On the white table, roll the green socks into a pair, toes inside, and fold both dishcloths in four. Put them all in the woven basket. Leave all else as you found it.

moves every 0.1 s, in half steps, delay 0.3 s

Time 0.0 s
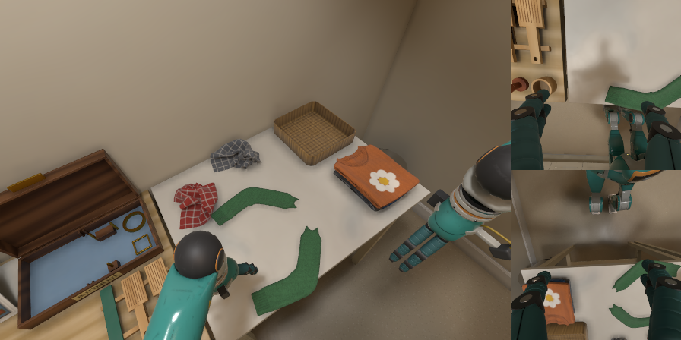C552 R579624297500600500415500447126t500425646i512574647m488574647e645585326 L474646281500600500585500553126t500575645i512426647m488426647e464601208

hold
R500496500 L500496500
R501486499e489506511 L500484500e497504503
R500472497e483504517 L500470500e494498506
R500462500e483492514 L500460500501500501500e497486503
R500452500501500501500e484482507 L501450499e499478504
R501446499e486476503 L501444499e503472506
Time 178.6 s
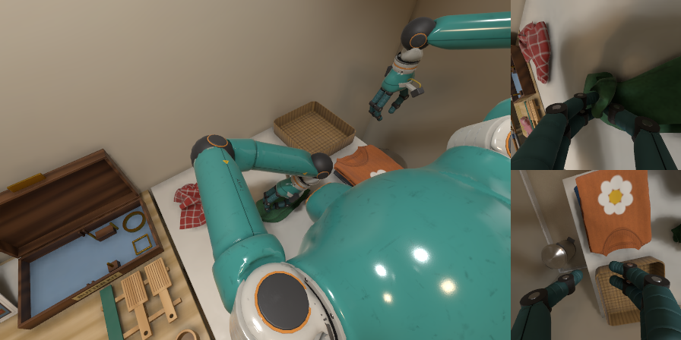C552 R594629404500600500407500463037t500473645i512527646m488527646e661563372 L499675350438578494578562509000t500514645i512497646m488500646e471596336

Lt500496498i500501498m500500498
Lt500505500i500489500m500487500
Lt500511501i500480501m500478501
Lt500512502i500480501m500477501
Lt500508501m500485501
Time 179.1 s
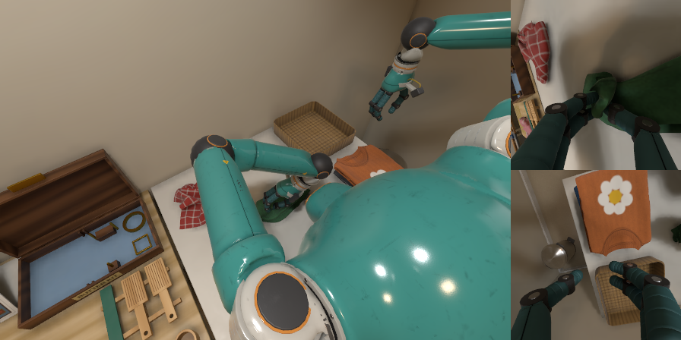C552 R594629404500600500407500463037t500473645i512527646m488527646e661563372 L499675350439579494578562509001t500514644i512495646m488497646e471596336

Li500494500
hold
L503498500
L517486501e518480509
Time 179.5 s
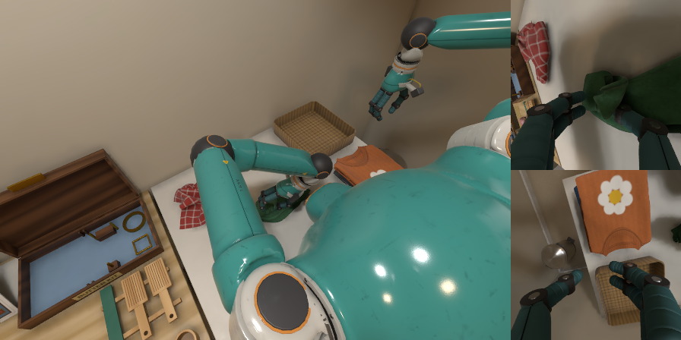C552 R594629404500600500407500463037t500473645i512527646m488527646e661563372 L499675350439579494578561509031t500524646i512476647m488476647e471596336

L530468503499500494500e524458511
L520448503501500476500e469444488
L497434500504500452500
L468440495507502439500
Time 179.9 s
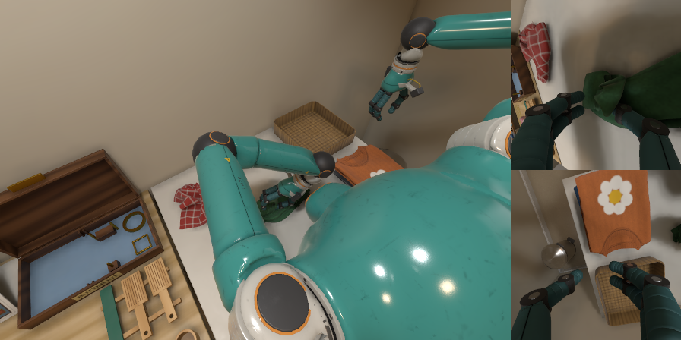C552 R594629404500600500407500463037t500473645i512527646m488527646e661563372 L503672350440580494579560509032t500525646i512476647m488476647e473591337

L449456493506502434500e339494384
L438476492505502432500e350518360
L431490491505502435500e374526346
L429502493507502437500e407530346
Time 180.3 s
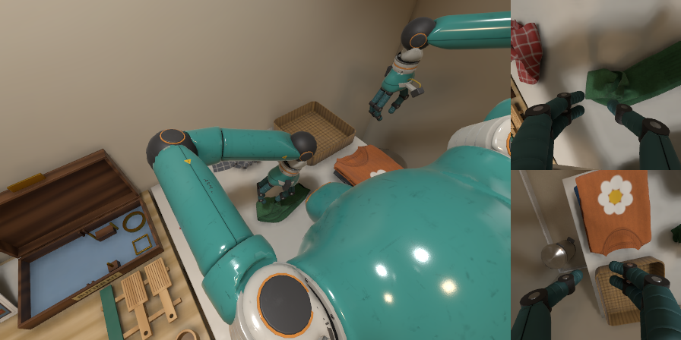C552 R594629404500600500407500463037t500473645i512527646m488527646e661563372 L499660350478598498597522509032t500525646i512476647m488476647e446583321

L432516493507500437500e435538360
L438522495506498444500
L447522496505500455500
L470512499504500475500
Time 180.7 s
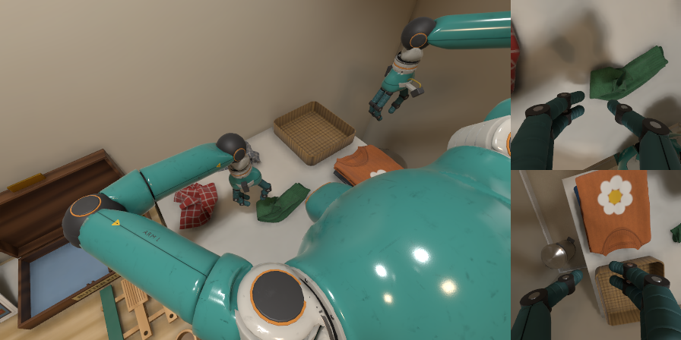C552 R594629404500600500407500463037t500473645i512527646m488527646e661563371 L485660348527596502596473508032t500525646i512476647m488476647e424590289

L490506500
hold
hold
hold
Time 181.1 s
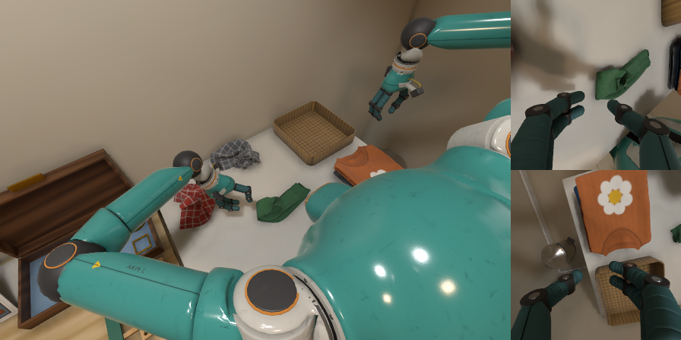C552 R594629404500600500407500463037t500473645i512527646m488527646e661563372 L478663348547588504588453507032t500525646i512476647m488476647e421595278

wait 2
L520522500500498497500t500504500i500496500m500496500
L538542504501494496500
L543552506501494496500
L542550505500496497500
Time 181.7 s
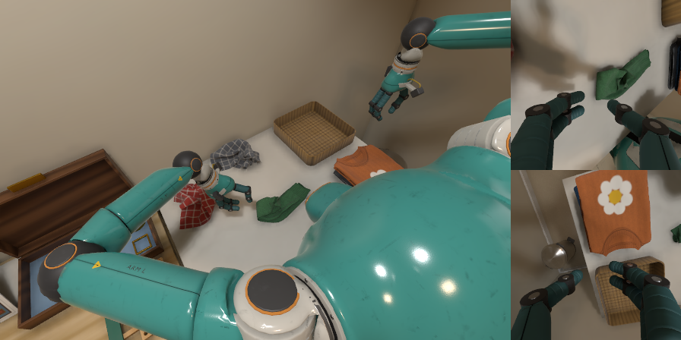C552 R594629404500600500407500463037t500473645i512527646m488527646e661563372 L479663348547588504588453507032t500525646i512476647m488476647e422596279

L538544504
L530532503
L516518502
hold
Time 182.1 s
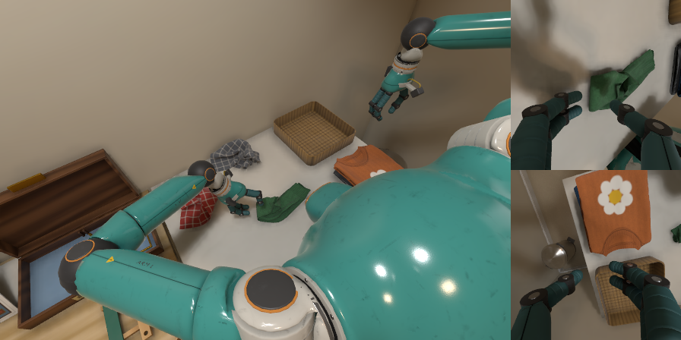C552 R594629404500600500407500463037t500473645i512527646m488527646e661563372 L488674349549587506586450511039t500529646i512472647m488472647e424604283

Lm500499500
Li500498500
L501502498501500498500t500496500i500503500m500503500
Lt500495500i500504500m500504500
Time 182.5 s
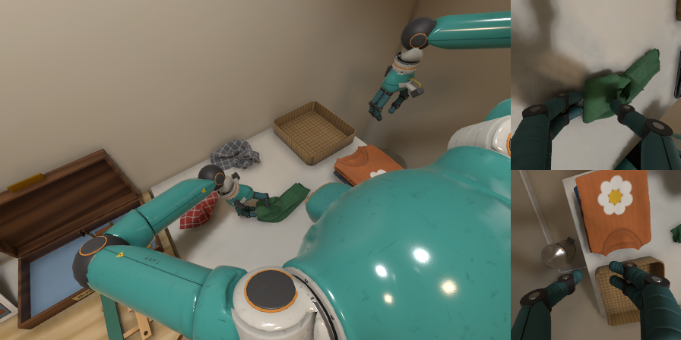C552 R594629404500600500407500463037t500473645i512527646m488527646e661563372 L491677349549587506586451511038t500529646i512474646m488474646e425606285

Lt500495500
Lt500495500i500504501m500504501
Lt500495500i500504500m500504500
Lt500495500i500505500m500504500
Lt500495500i500505500m500505500
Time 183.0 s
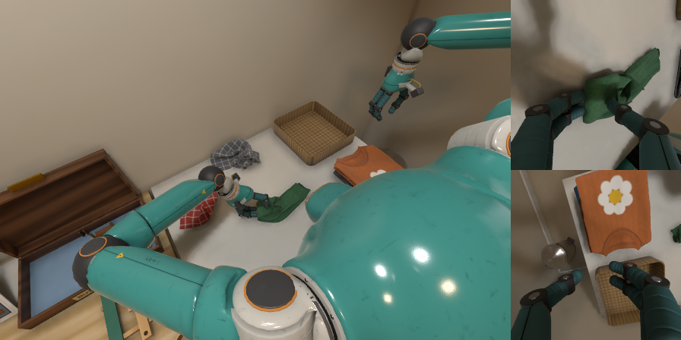C552 R594629404500600500407500463037t500473645i512527646m488527646e661563372 L491678349550587506586450510029t500524646i512478646m488477646e424606284

Lt500495500i500505500m500505500
Lt500495500i500505500m500505500
Lt500495500i500505500m500505500
Lt500495500i500505500m500505500
